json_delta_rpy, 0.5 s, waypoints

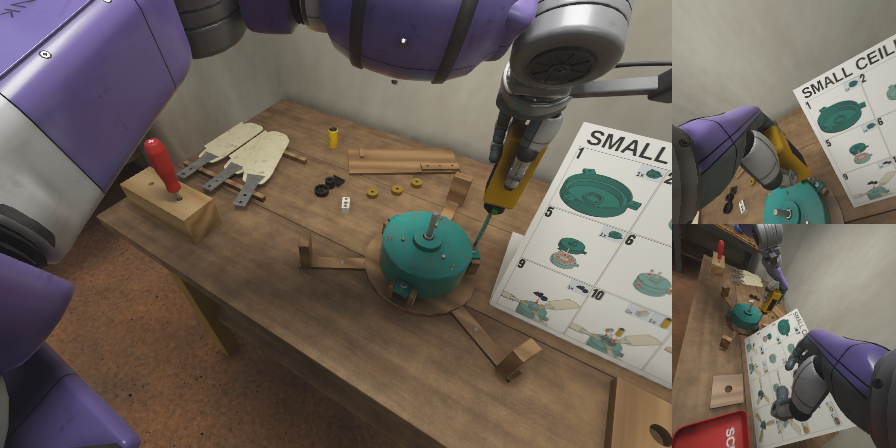R 463 -332 322, 0 0 -100, 61 79 0, 16, tips 17 25 106, 17 69 108, 6 44 74, -10 40 66. L 581 28 227, 2 -7 -100, -99 -13 -1, 36, tips 14 -20 124, 21 -71 125, 3 -71 125, -12 -66 122. Base. Head 32 47. Camera 161 43 489, 58 36 -73, 53 -85 0

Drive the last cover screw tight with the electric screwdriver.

{"right": {"position": {"x": 0.0, "y": -0.1, "z": 0.1}, "grip": 0.17, "thumb": {"thumb_x": -0.1, "thumb_y": 0.0, "thumb_z": -0.1}, "index": {"index_x": 0.0, "index_y": -0.1, "index_z": -0.1}, "middle": {"middle_x": 0.0, "middle_y": -0.4, "middle_z": -0.4}, "ring": {"ring_x": 0.0, "ring_y": 0.0, "ring_z": 0.1}}, "left": {"position": {"x": 0.2, "y": 2.0, "z": 2.0}, "rotation": {"roll": 0.3, "pitch": -0.1, "yaw": 56.4}, "grip": 0.22, "thumb": {"thumb_x": 2.7, "thumb_y": -28.9, "thumb_z": -7.9}, "index": {"index_x": -1.0, "index_y": 17.2, "index_z": -4.8}, "middle": {"middle_x": 0.5, "middle_y": 8.7, "middle_z": -2.9}, "ring": {"ring_x": 0.7, "ring_y": 4.0, "ring_z": -0.7}}, "base": {"forward": 0.2, "left": 0.1, "turn_left": 0.0}}
